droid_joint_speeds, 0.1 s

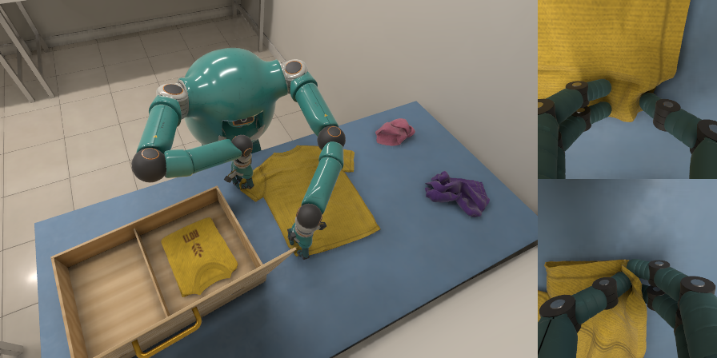R joints 121 52 -91 134 -90 74 77, 329 -66 24, 0 -1 -100, -86 -50 1, 0, tips 0 -4 142, 12 8 145, -12 6 144. L joints 112 27 -75 49 -90 88 44, 634 31 17, -2 -1 -100, 100 -3 -2, 25, tips 0 20 143, 12 -22 145, -12 -22 145. Torso joints 383. Base. Camera 969 -271 1030, -52 26 -82, 37 93 5

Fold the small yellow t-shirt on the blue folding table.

[0.00, 0.00, 0.00, 0.00, 0.00, 0.00, 0.00, 1.00, 0.000, 0.000, 0.000, 0.000, 0.000, 0.000, 0.000, 0.000, 0.000, -0.02, 0.04, 0.00, 0.10, 0.00, 0.00, 0.06, 1.00, 0.000, -0.012, 0.008, 0.000, 0.021, 0.002, 0.000, 0.020, 0.002, 0.000, 0.000, 0.000, 0.00]
